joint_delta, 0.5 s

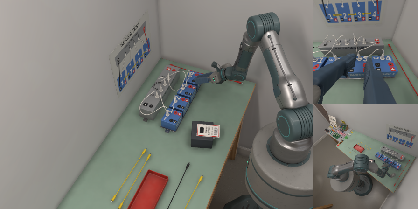R joints 42 58 109 -58 -53 -148, 610 -294 143, 86 14 -49, -1 -96 -29, 26. Torso joints 312. Camera -12 893 1447, 41 -52 -75, -83 -56 -7

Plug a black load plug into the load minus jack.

R438440628608534884500
